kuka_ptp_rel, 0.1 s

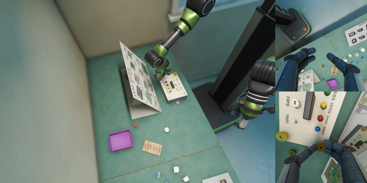R joints -12 27 36 -1 -103 -1, 494 -135 65, 1 -1 -100, 97 24 1, 15, tips 0 -18 145, 12 14 146, -12 13 146. L joints 12 -17 124 -24 -75 -143, 389 330 268, 0 0 -100, 65 76 0, 29, tips 0 23 145, 12 -22 147, -12 -23 147. Torso joints 833. Base. Camera 810 422 926, -13 -51 -85, -92 38 -9

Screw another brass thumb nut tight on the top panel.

R: PTP_REL {A1 1.63, A2 -1.60, A3 2.63, A4 6.51, A5 1.45, A6 9.68}
R: GRIP(0.3)
L: GRIP(28.7)
